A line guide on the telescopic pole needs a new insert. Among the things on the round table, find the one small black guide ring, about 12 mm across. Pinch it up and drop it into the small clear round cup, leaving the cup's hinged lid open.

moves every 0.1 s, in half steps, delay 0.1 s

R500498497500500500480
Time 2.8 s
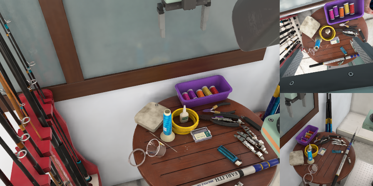C542 R523599420500600500598500522110e583509367

R497510497
R492526501500500500460
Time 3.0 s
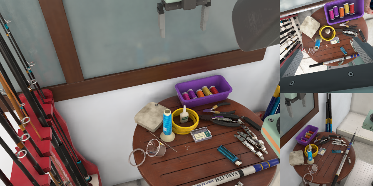C542 R523599420500600500598500522110e583510368

R483556504
R475582505500500500460
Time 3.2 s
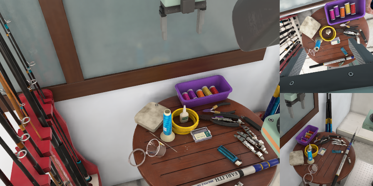C542 R522603420500600500598500521077e582510368

R468604504500500500480
R465610507502500501485
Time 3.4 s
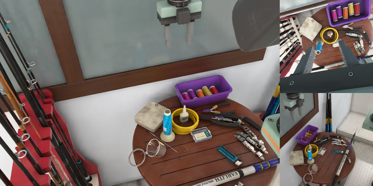C542 R518614421500600499598500521050e576515374

R464614509
R465612507
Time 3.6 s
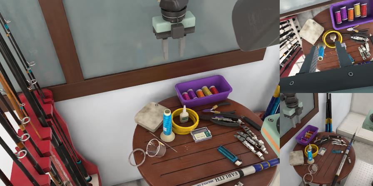C542 R515626422500600500598500522037e571520378

R465612507500500500500
R465612507
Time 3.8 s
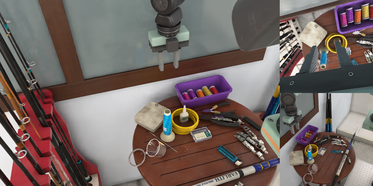C542 R512634422500600500598500522037e569524380

R465614507
R466612505
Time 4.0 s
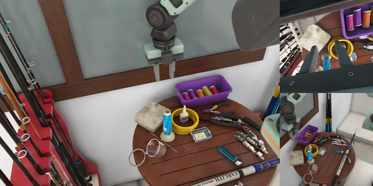C542 R508646423500600499598500521037e563531384

R472602505
R476590503
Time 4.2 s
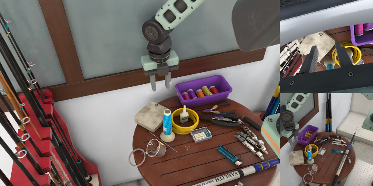C542 R505657424500600499598500522037e558539387

R482568503
R489544501
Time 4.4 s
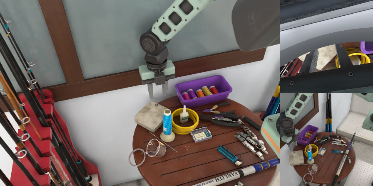C542 R503668424500600499598500522037e552548390

R494522500
hold
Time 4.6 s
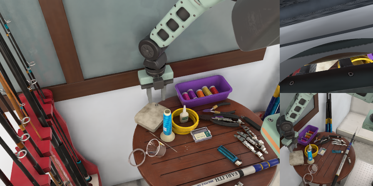C542 R502670424500600500598500522037e552550391

hold
hold
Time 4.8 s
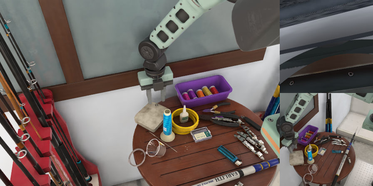C542 R502671425500600500598500522037e551551391

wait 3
R500496497
hold
hold
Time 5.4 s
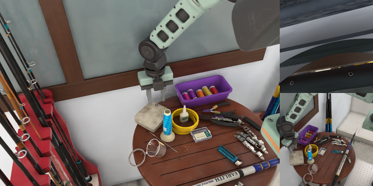C542 R502670424500600500598500522037e551551391

R501498498
hold
R501500498500500500484
R501502498
R500506497
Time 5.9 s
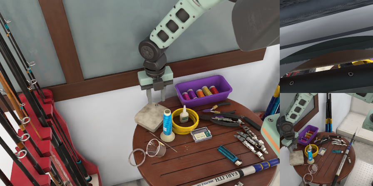C542 R502670424500600500598500522037e551550391

R500508497
R500510497
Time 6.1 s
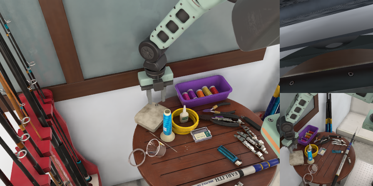C542 R502671424500600500598500522037e551551391

R501508498
R501508498
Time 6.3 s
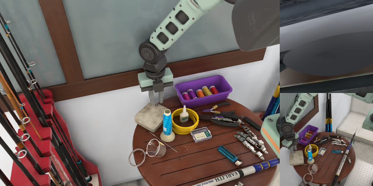C542 R502672424500600500598500522021e551552391

R501508498
R500508497
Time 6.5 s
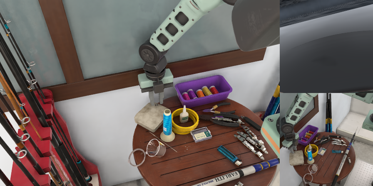C542 R502673424500600500598500522021e550552391

R500506497
R500506500
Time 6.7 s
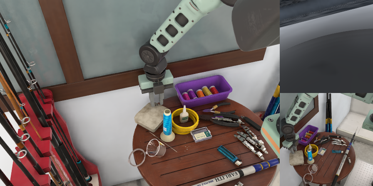C542 R502674424500600500598500522021e550553391

R500504500
R500504500
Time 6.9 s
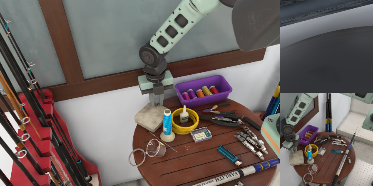C542 R502675424500600500598500522021e550553391

R501504498
R501498498
hold
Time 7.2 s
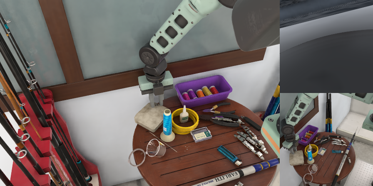C542 R502675424500600500598500522021e550554392

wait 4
R498498499500500500487
hold
hold
R501498498
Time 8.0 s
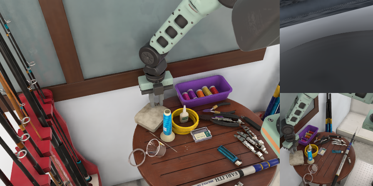C542 R502675424500600500598500522021e550554391

hold
hold
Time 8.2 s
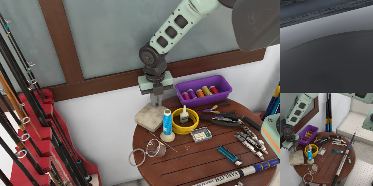C542 R502675424500600499598500522011e550554391

hold
R501492498
R501482498
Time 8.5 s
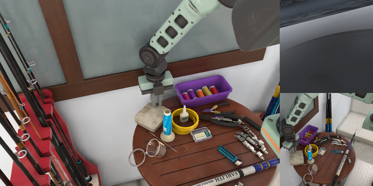C542 R502675424500600499598500522011e550554392

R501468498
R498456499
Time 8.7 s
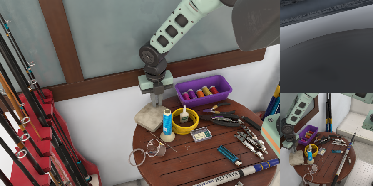C542 R502674424500600500598500522011e550553391

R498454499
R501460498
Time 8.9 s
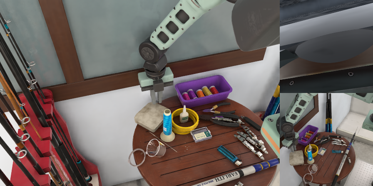C542 R502670424500600500598500522011e551550390

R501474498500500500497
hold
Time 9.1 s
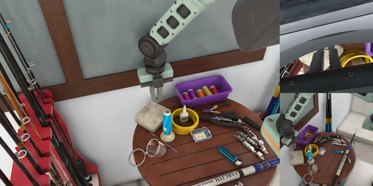C542 R502666424500600500598500522011e552547390

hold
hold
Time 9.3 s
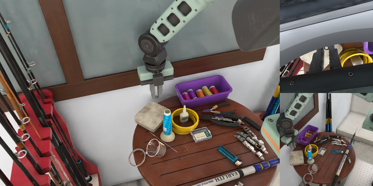C542 R502665424500600499598500522012e553546389

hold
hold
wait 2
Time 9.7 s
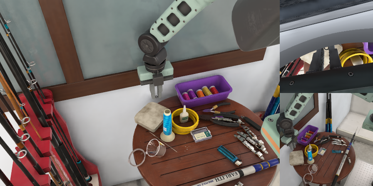C542 R502665424500600499598500522012e553547389

hold
R493494481
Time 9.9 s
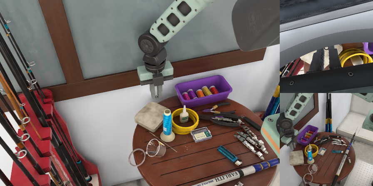C542 R502665424500600499598500522011e553547389

R485492459
R477488425
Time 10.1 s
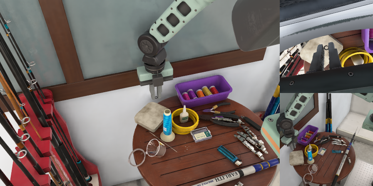C542 R501664422500600499598500522011e552546389

R475486400
R474486383503500500500
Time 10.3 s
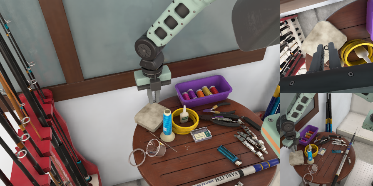C542 R499663414500600499598500522011e551544385

R479490380
R488494379
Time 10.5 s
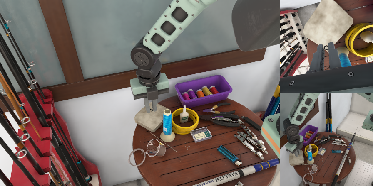C542 R496662399500600501598500522011e546539375

R493496381
R500500389
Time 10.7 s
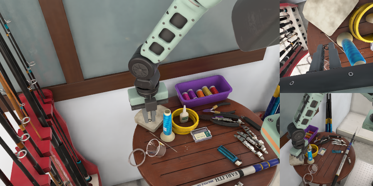C542 R495662391500600501598500521011e545537372

R507502406
R510504433
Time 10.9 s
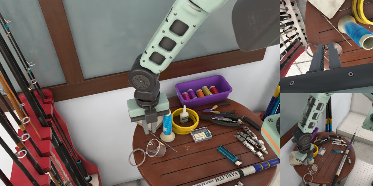C542 R495662380500600501598500521011e544535365

R508502457
R505502478
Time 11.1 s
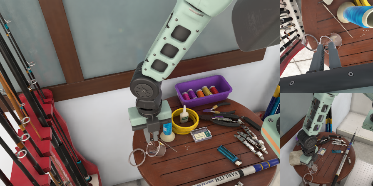C542 R496662374500600501598500522011e543533361

hold
hold
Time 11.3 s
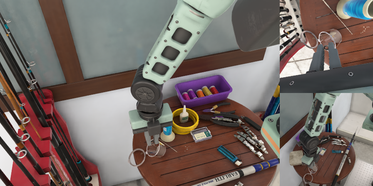C542 R497663372500600501598500521011e542533359

hold
hold
hold
R500500500
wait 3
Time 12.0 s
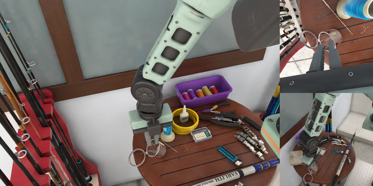C542 R497663372500600501598500521011e542533359

R500498500500500500508
hold
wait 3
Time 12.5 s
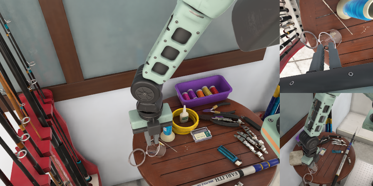C542 R497663372500600501598500521017e542533359

hold
R501492498500500500516
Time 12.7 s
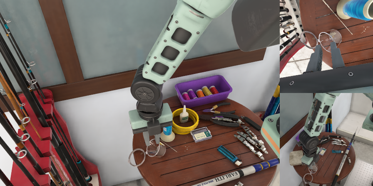C542 R497663372500600501598500521019e542533359

R501478498
R500452500500500500540
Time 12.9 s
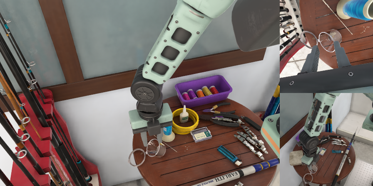C542 R497663372500600501598500522035e542533359

R500424500500500500540
R498404499500500500540
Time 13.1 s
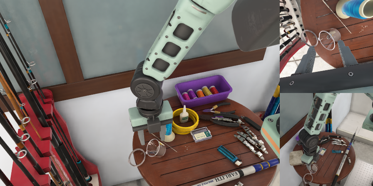C542 R497659372500600501598500522065e544530359

R500398497500500500535
R501412498
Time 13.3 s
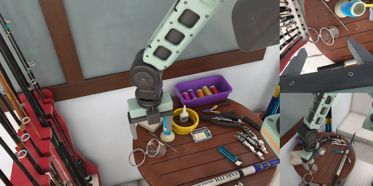C542 R497649372500600500598500521104e549525357

R501434498
R501460498
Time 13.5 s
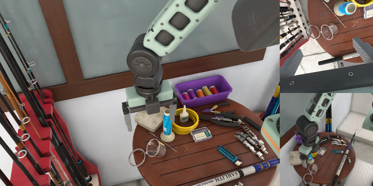C542 R497640372500600501598500521110e554520355

hold
R500496500
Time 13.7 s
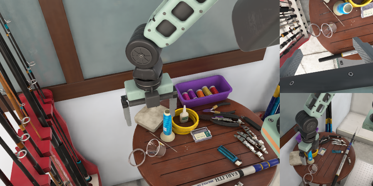C542 R497636372500600501598500522110e556518355

hold
hold
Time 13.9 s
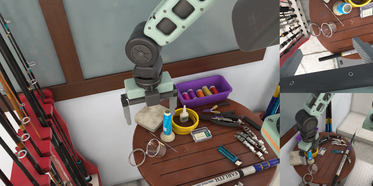C542 R497635372500600500598500521110e556518355

hold
hold
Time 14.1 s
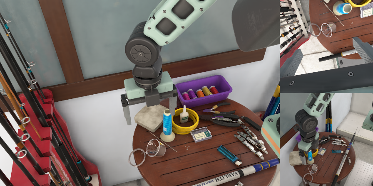C542 R497635372500600500598500521110e556518355

hold
hold
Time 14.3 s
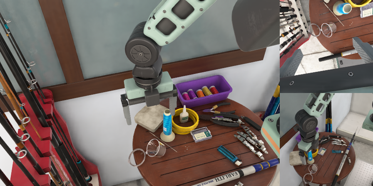C542 R497635372500600500598500521110e556518355

hold
hold
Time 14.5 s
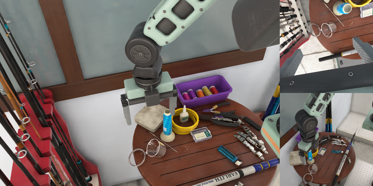C542 R497635372500600500598500521110e556518355

done
